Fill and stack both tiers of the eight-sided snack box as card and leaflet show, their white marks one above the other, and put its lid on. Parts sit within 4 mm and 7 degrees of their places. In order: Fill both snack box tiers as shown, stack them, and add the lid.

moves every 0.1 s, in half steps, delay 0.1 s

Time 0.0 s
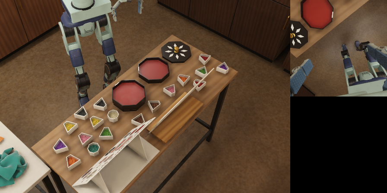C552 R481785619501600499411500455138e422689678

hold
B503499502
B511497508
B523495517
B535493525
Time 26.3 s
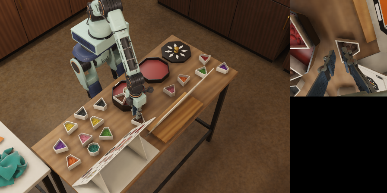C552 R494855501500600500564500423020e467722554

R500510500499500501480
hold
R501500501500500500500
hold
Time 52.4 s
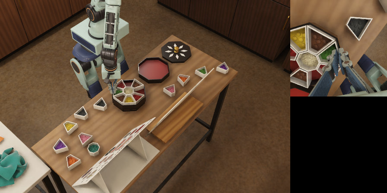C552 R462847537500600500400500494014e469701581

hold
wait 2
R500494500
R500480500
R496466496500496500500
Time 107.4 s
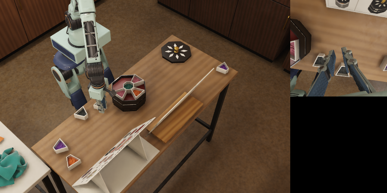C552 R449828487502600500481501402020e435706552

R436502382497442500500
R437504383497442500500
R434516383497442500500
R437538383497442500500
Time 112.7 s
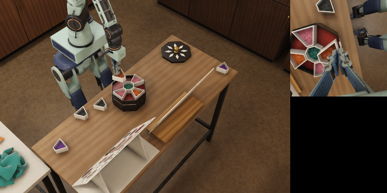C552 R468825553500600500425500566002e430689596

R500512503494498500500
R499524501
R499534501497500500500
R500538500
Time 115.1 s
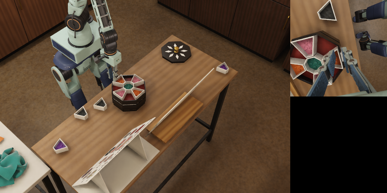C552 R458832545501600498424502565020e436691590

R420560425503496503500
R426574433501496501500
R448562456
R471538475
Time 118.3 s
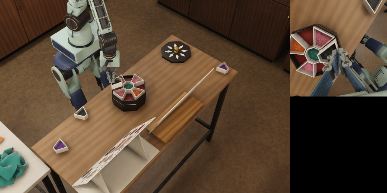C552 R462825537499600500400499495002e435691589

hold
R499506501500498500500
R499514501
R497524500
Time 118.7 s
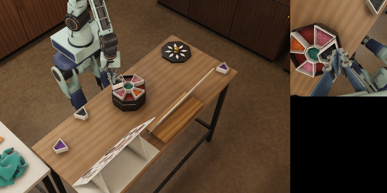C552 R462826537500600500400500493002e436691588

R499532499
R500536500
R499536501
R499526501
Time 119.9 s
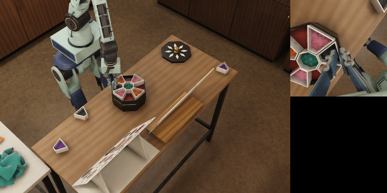C552 R462836537500600500400500493020e443694582

R500498500
R500488500
R500476497
R493472490500498500500
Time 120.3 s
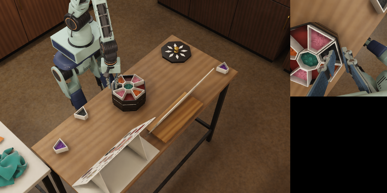C552 R462835537500600500400500493020e441693584

R484478479500496500500
R466488457500492500500
R450498436500488500500
R435502417500484500500
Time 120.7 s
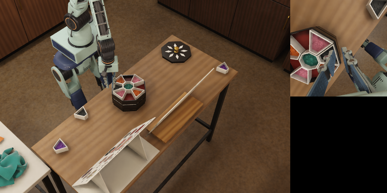C552 R457831530500600500401500489020e438693581

R427502406500480500500
R422500399500476500500
R421500398500472500500
R421502398500466500500
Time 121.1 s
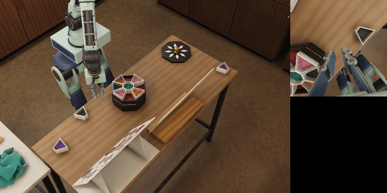C552 R441831510500600501404500473020e436698567

R422502399499464499500e482532431
R422502399497464500500
R422504399497466500500
R422520399497470500500
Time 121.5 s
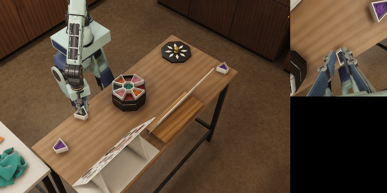C552 R423831488500600501414501449020e431706551

R424540400497474500500
R429564409497482500500
R438576420497488500500
R457564446
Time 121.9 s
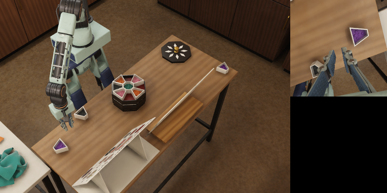C552 R407841468500600501424501435020e422721533

R478540471497498500500
R494516489
hold
hold
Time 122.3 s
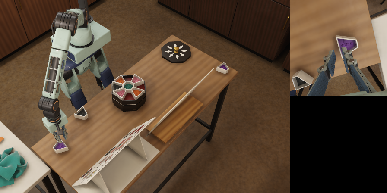C552 R402849462500600501426501433020e420727529

hold
hold
R501510499
R501522496
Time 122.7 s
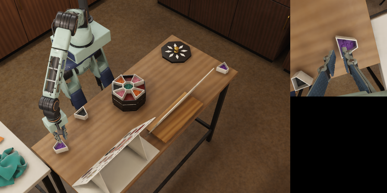C552 R402849462500600500425500433020e420727529

R503532494
R501532496
R500524497
R500514500500500500480
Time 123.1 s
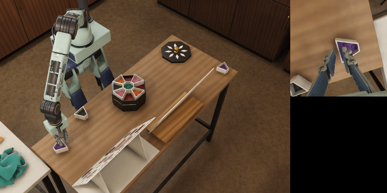C552 R402855461500600500425500433020e420731526

R500506500
R500502500
hold
hold
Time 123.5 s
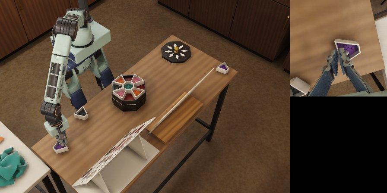C552 R402856461500600500425500433002e420731526

hold
R501498501
R503484503500502500500
R510464507500508500500
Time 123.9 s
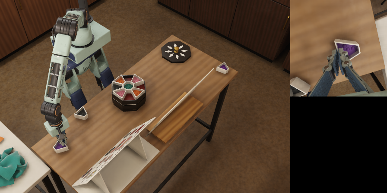C552 R403855461500600500425500434002e420730527

R530432520500524500500
R553406537500544500500
R582394556500564503500
R601400571503578503500
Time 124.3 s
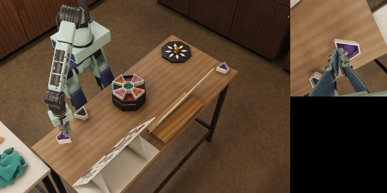C552 R414837468500600499408500460002e429716539

R611424577503586500500e580442590
R613452579503588500500e575458584
R614478580503588500500
R614494580501588501500
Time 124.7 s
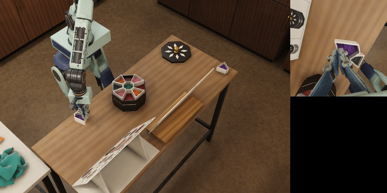C552 R438825485500600499403500524002e445706558

R614500580501588501500
R613500579501588501500
R614500580501590499500
R614500580500588500500
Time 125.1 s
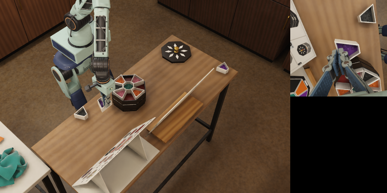C552 R463826502500600499438500579002e457704573

R607500573500584500500
R597500566500578500500
R566500546501556499500
R535500524501532499500
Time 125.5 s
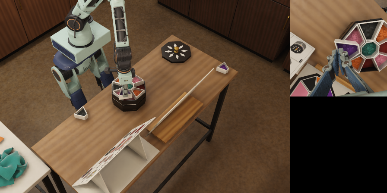C552 R483825516500600499487501599002e466705586

R513500510501514499500
hold
hold
hold
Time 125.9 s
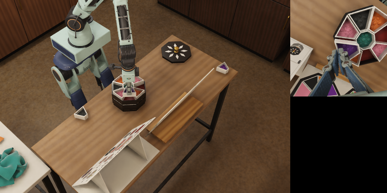C552 R485825518500600500494500600002e467705587

R497504500
R497512500
R497524500
R500534500
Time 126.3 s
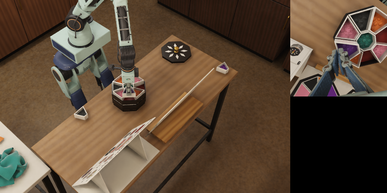C552 R484828518500600500494500600002e468706586

R500536500e520518491
R497536500
R500526500
R499516501
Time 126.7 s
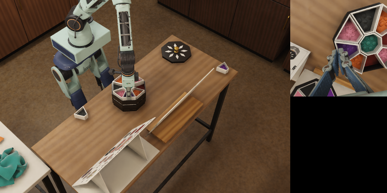C552 R484836517500600500493500600002e471710584

R500506500
hold
R500502500
hold
R500502500500500500514
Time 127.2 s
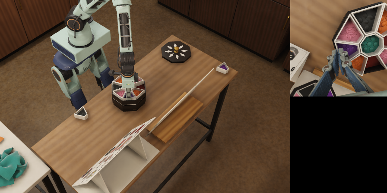C552 R484836518501600500493500600002e471710584

hold
hold
hold
R500496500
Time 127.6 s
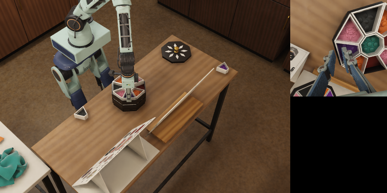C552 R484837518501600500493500600020e472710583

R500486500
R499472499
R487452499500496500500
R473440499500492500500
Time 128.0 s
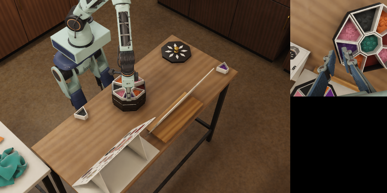C552 R484832517501600500493500600020e468707586

R445450495500484500500
R418472494501476501500
R392490492501466501500
R378498489501458501500
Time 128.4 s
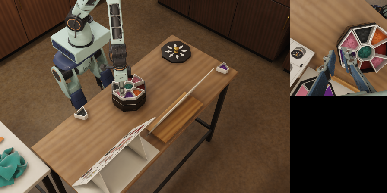C552 R470823516501600500479500598020e457700585

R371510488501452501500
R370524490500448500500
R371550491500446500500
R374574491500450503500
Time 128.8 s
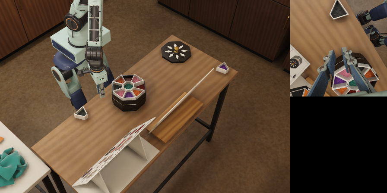C552 R442827514501600500445501584020e445697576

R382588491500458503500
R397586493500468500500
R426564497500480500500
R460538498499490501500
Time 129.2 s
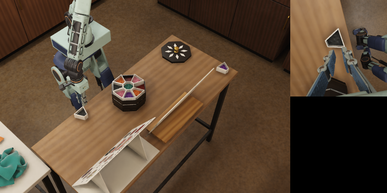C552 R418845513500600501424500565020e437704556

R487516499
hold
hold
hold
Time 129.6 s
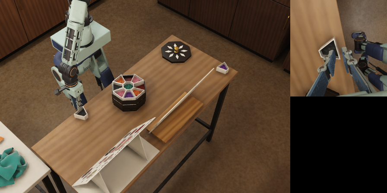C552 R415849512500600500422500563020e437705555

hold
R501510496
R503522494
R505532494
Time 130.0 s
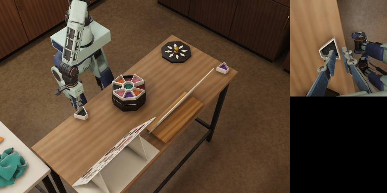C552 R415850512500600500422500563020e437706553

R504534496
R501526499
R500516500499500499480
hold
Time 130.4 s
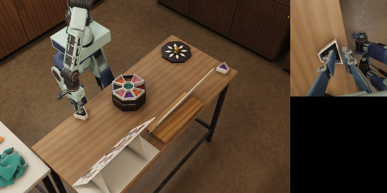C552 R416856511500600500422500563020e436710548

R500502500500500500500
R500500500
hold
hold
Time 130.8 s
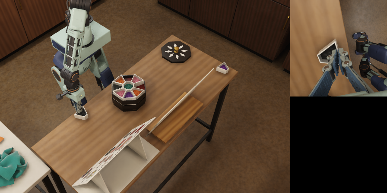C552 R416857511500600500422500563002e436710548

R500498500500498500500
R504484501500490500500
R511466502500476500500
R521436506500452500500
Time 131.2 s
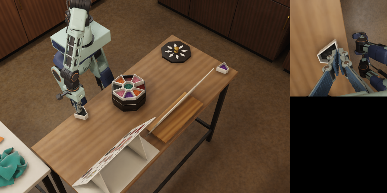C552 R416854511500600500419500558002e436707551

R531412510500432500500
R544396514501418499500
R554398518503412500500
R566422521501410501500
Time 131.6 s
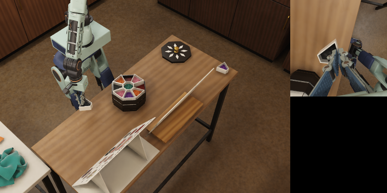C552 R424835514500600499400500509002e433695571

R577448526501408501500
R586474529501408499500
R589492529501410499500
R589500529501410499500
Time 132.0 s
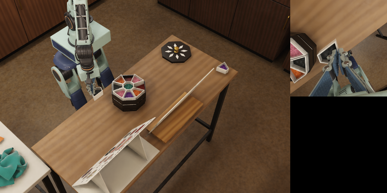C552 R441825520499600500417499444002e431692579

R589500529501410499500
R590500530501410499500
R589500529501410499500
R590500530501410499500
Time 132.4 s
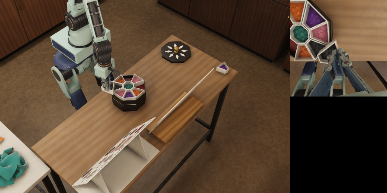C552 R461825526499600500472499404002e435693580

R589500529503412497500e527506501
R589500529503410497500
R589500529500410497500
R589500529500410497500
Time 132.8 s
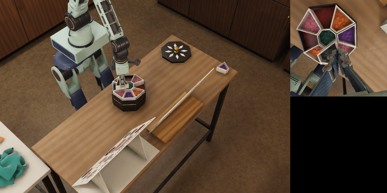C552 R480825532499600500539500408002e441695579

R586500529501408499500
R577500526501408499500
R566500521501410499500
R547500517501414499500
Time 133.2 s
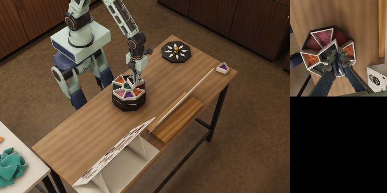C552 R498826538499600500589501454002e447698576

R533500512501422499500
R517498505500444497500
R509498503500468497500
R503500500501486499500
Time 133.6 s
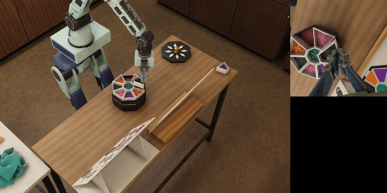C552 R504825540500600499600500502002e447699574

hold
hold
hold
R499504501
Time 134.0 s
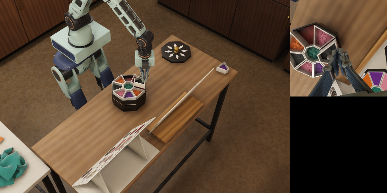C552 R505825540500600500600500506002e447699573

R499512501
R499524501
R500532500
R500536500
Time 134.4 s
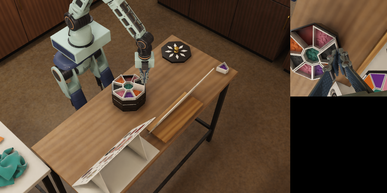C552 R505830540500600500600500506002e449701571

R499536501
R499528501
R500516500
R500506500
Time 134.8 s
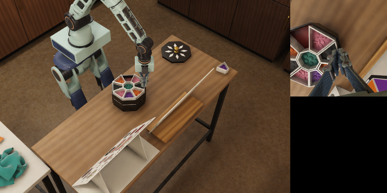C552 R504836540500600500600500506002e452703569

hold
hold
R500502500500498500514
hold
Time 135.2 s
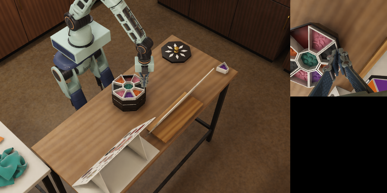C552 R504836540500600500600500507002e452703569

hold
hold
hold
hold
R500492500
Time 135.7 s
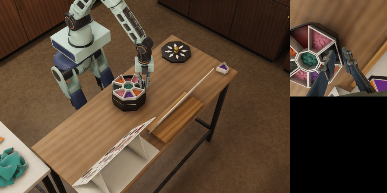C552 R504837540500600500600500507020e452703569

R501480499
R507466504500502500500
R516458512500506500500
R533466526501512501500
